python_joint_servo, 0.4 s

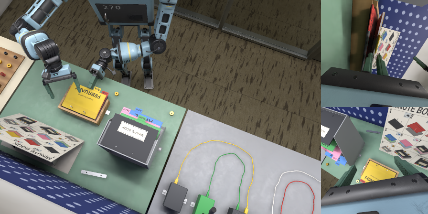R joints 88 41 -51 102 -120 89 33, 594 -223 318, 57 15 -81, 26 -96 0, 110. L joints 45 -5 -80 80 -54 -58 -4, 462 -186 78, 92 -37 -10, 9 -4 100, 13. Torso joints 483. Base. Camera 996 189 1324, -32 2 -95, 0 100 2
right.servo_j([1.533, 0.723, -0.884, 1.777, -2.099, 1.556, 0.571])
right.gripper.move(0.110)
left.servo_j([0.794, -0.095, -1.403, 1.398, -0.951, -1.010, -0.078])
left.gripper.move(0.013)
torso.move(0.483)
base.move(0.000, 0.000, 0.000)

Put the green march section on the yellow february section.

right.servo_j([1.533, 0.722, -0.884, 1.776, -2.100, 1.556, 0.571])
left.servo_j([0.748, 0.059, -1.396, 1.655, -0.925, -1.061, -0.173])
left.gripper.move(0.031)
